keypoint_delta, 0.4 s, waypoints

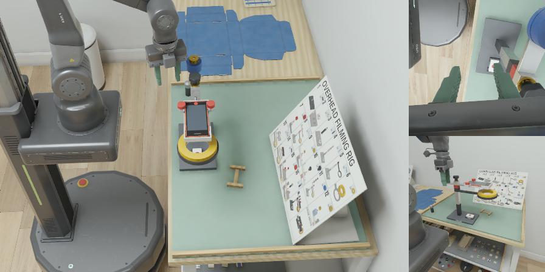R -114 1001 1110, 0 100 -1, 95 0 30, 46. Base. Camera 1285, -1 75 66, 100 1 0

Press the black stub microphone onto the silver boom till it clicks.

R507550626500500502500499503 B500500500
